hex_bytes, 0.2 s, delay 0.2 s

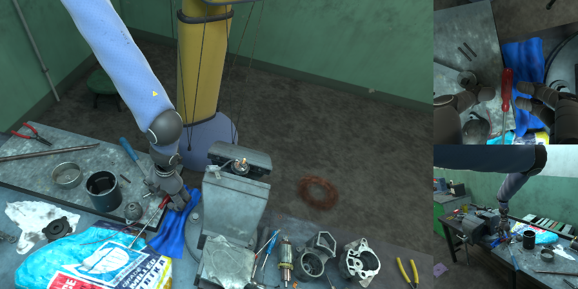R -64 806 416, 0 100 0, 87 0 -50, 35, tips 0 -29 158, 15 28 160, -15 28 160. Camera 861, 10 76 64, 99 -13 0

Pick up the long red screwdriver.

800800800800800800D678008207FE8007DE7FF8007DF801
